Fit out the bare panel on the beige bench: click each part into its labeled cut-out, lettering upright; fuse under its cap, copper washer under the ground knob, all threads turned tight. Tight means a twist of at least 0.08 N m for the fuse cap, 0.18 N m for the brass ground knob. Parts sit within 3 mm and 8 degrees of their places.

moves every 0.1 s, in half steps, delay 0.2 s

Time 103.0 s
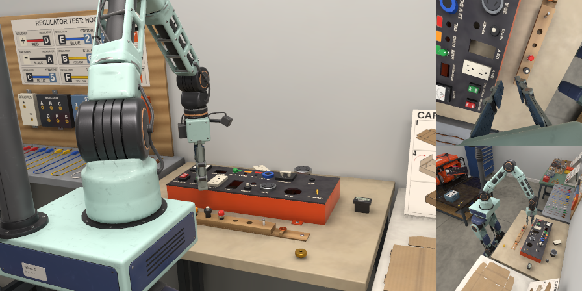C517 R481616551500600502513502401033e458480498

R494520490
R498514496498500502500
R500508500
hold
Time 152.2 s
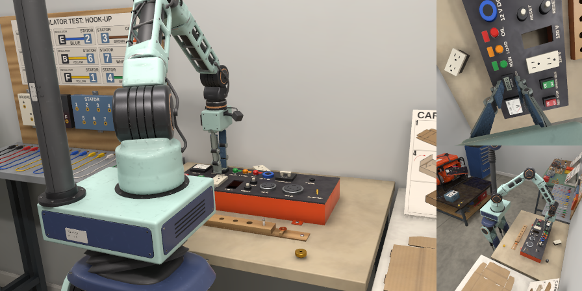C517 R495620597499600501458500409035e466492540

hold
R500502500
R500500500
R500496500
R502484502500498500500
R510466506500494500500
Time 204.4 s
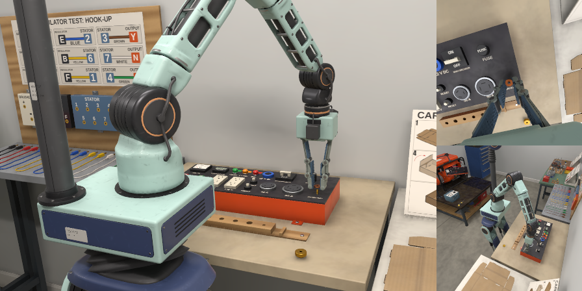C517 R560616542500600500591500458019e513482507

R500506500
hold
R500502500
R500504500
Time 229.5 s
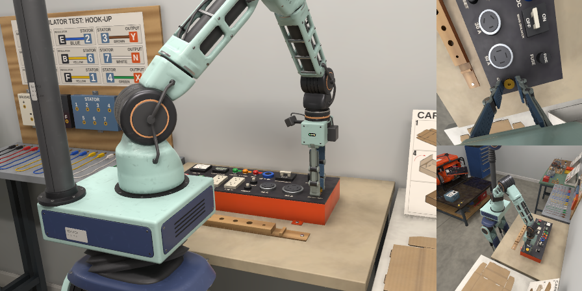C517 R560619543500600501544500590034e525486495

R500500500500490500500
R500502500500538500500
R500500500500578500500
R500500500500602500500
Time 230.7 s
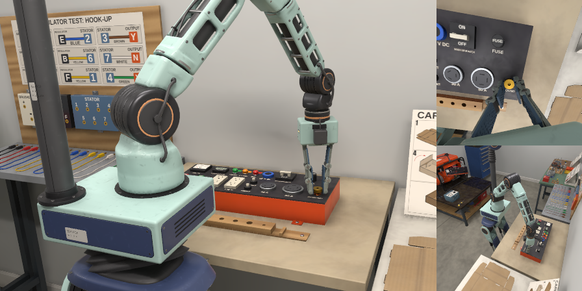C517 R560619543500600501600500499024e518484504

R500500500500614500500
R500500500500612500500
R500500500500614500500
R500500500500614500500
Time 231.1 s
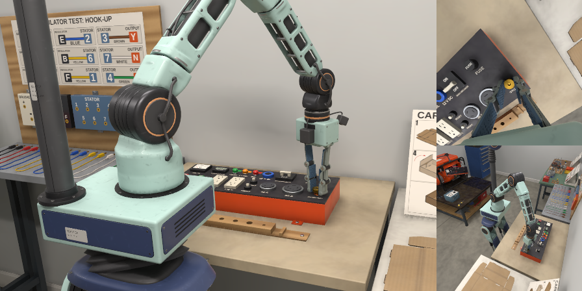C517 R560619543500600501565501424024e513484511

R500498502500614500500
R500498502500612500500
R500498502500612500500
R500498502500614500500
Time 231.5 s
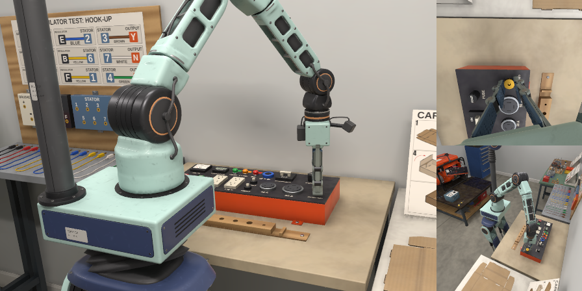C517 R560619543500600501474501403024e507485518

R500498502500612500500
R498498502500614500500
R498498502500614500500
R498498502500610500500
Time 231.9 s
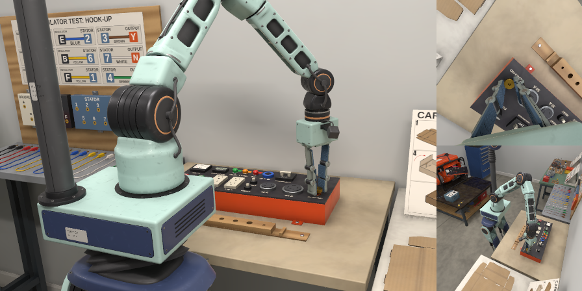C517 R560620543500600501410500456024e502487525

R498498502500588500500e475518531
R498498502500562500500
R498498502500534500500
hold
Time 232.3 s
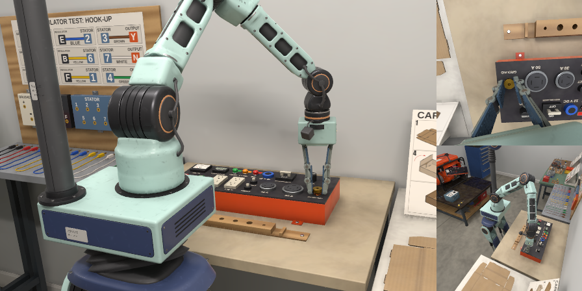C517 R560620543500600501402500522024e497491532

hold
R498498502500476500510
R498498502500448500500
R498498502500418500500
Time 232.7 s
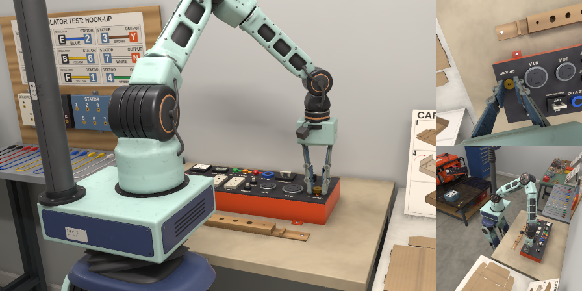C517 R561620543500600501407500537024e495492533

R500500498500396500500
R500500498500386500500
R500500498500386500500
R500500498498388500500
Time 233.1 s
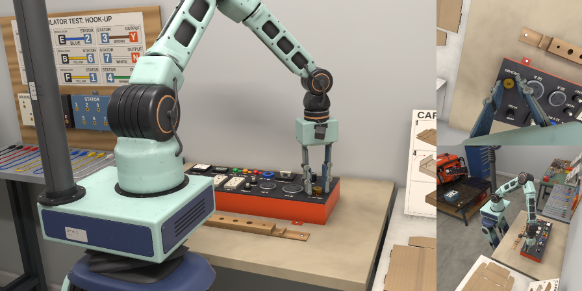C517 R560619543500600501404500471034e499489529

R502500500500386500500
R500500500500386502500
R500500498500386500500
R500500500500386500500
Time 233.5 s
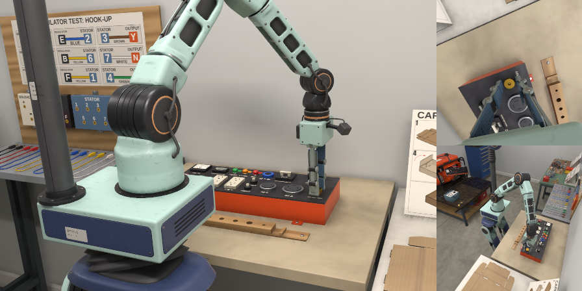C517 R560619543500600501459501409034e504486522

R500502500500386502500
R502500500500386500500
R500500500500386500500
R498500500500388500500
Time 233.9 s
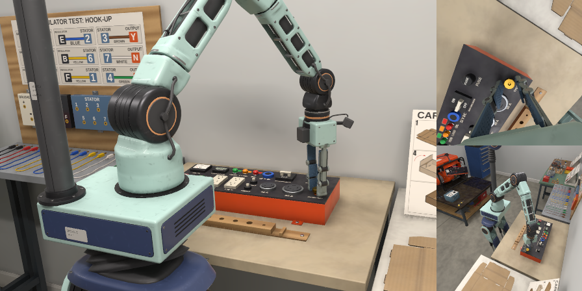C517 R560620543500600500543501410034e510484515

R500500500500388502500
R500500498500388502500
R500502498500388500500
R500502500500386500500
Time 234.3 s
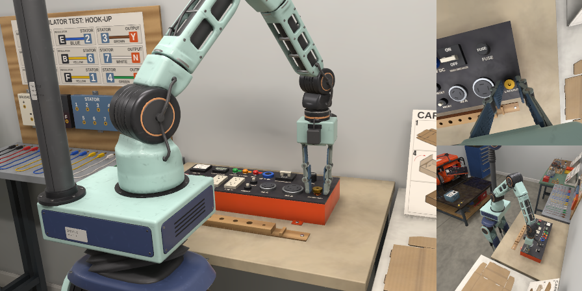C517 R560619543500600500593500462034e515484508

R500500500500386500500
R500500500502386500500
R500500500502388502500
R502500500500388500500
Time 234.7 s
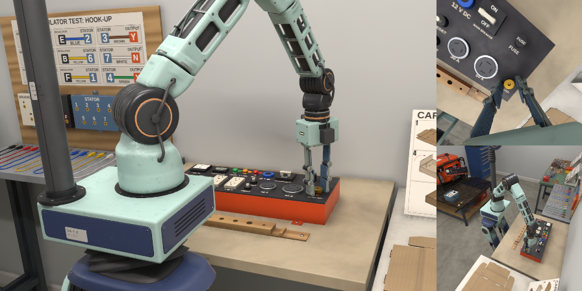C517 R560619543500600500584500554034e520484501

R502500500500390500500
R498500500500410500500
R500500500500440500483
R500500500500490500500
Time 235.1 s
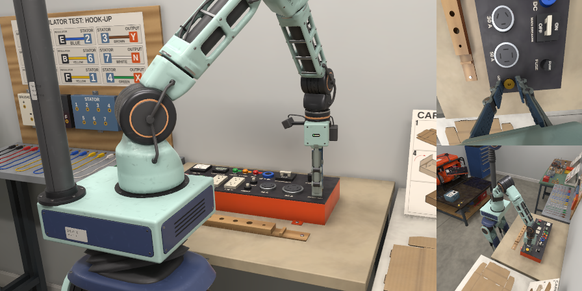C517 R560619543500600500525500597034e526486494

R500500500500538500500
R498500500500578500500
R498500500500602500500
R498500500500612500500
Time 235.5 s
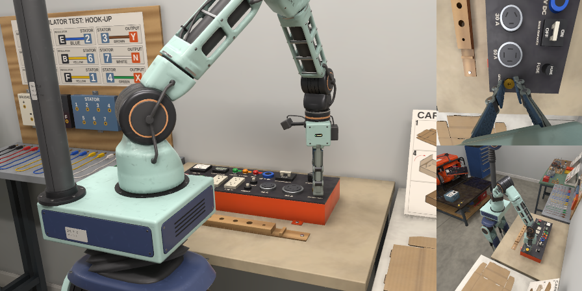C517 R560619543500600501521500598025e526486493

R498500500500612500490
R498500500500614500500
R500500500500614500500
R500500502500616500500
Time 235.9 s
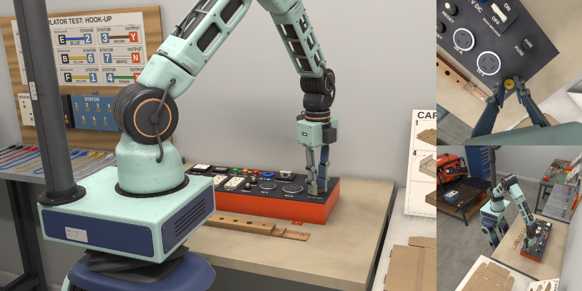C517 R560619543500600501586500551024e522484499

R500500502498614500500
R500500502498612500500
R500500502500612500500
R500500502500612500500
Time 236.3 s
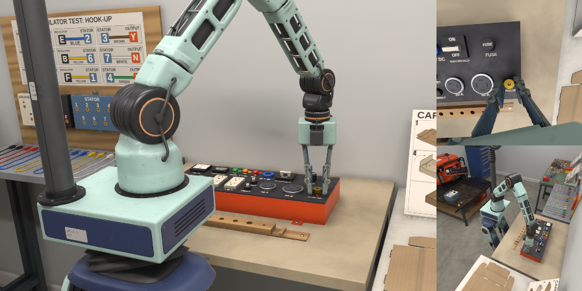C517 R560619543500600501597500477024e516484506

R500500502500614500500
R500498502500614500500
R500498502500614500500
R500498502500612500500
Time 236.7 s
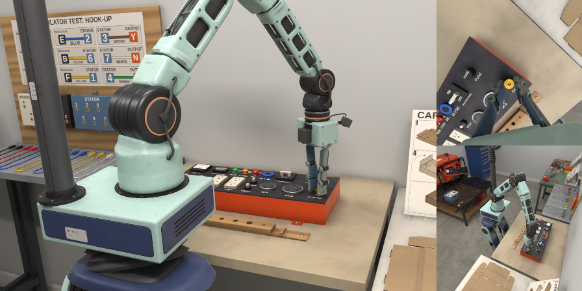C517 R560620543500600501537501407024e511484513

R500498502500614500500
R500498500500614500500
R500498500500614500500
R500498500498614500500
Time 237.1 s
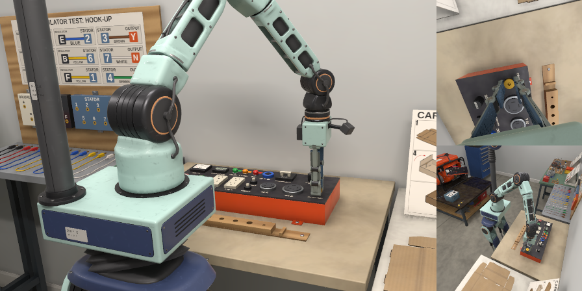C517 R560620543499600501454501411024e506485520

R500498500498612500500
R500498500498614500500
R498498500498610500500
R498498500498588500500
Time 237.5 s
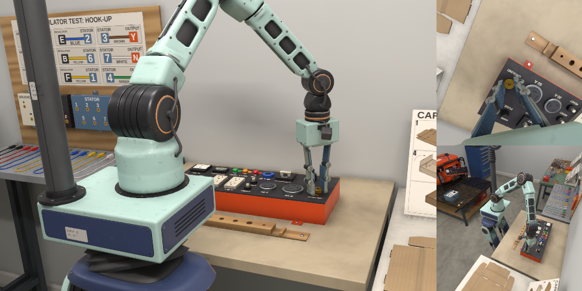C517 R560620543500600501403500477024e501488527

R498496500500564500500
R498498500500536500500
hold
hold
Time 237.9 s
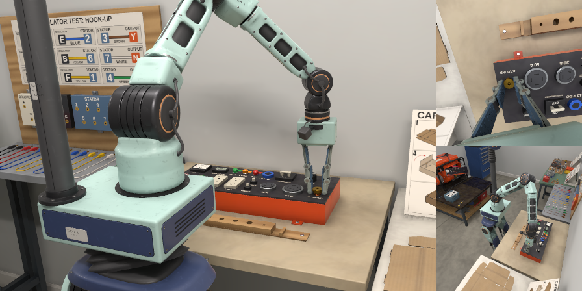C517 R561620543500600501405500531024e496492533

R498498500500502500510
R498500500500502500509
hold
hold
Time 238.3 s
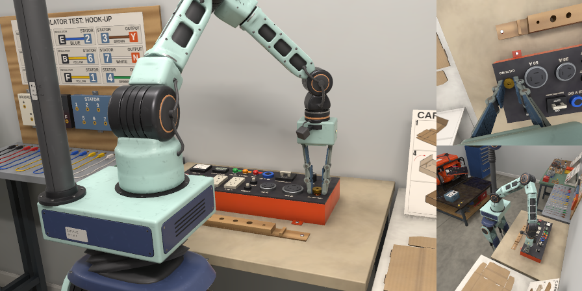C517 R561620543500600501407500536028e496492533

R500498498
R498490498
R498474498
R498456498500500500540
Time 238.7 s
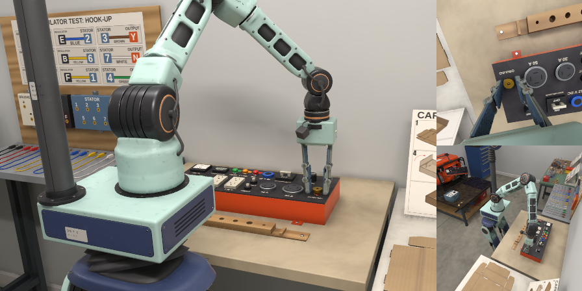C517 R560620543500600501407500537033e496492533

R486436490500500500540
R471424475500500500540
R455418465500502500540
R449420459500502502530
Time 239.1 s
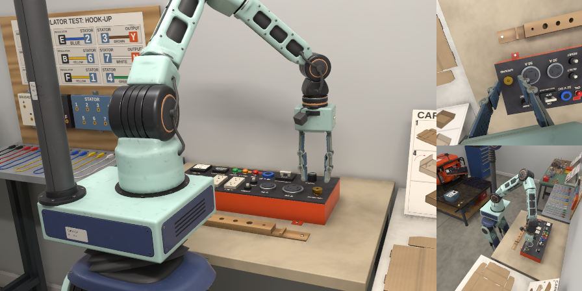C517 R559611542500600501407500537047e491486530

R449426459
R451434461498500500500
R461450471
R474466481
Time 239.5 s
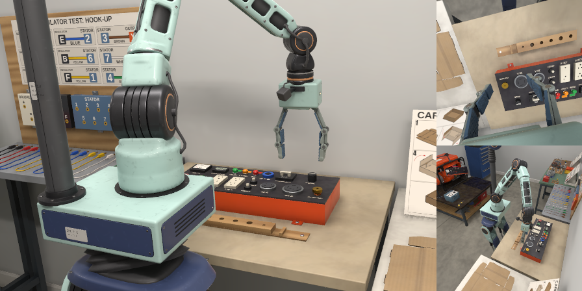C517 R547592533500600502407499537090e479473517

R490484490
hold
hold
hold
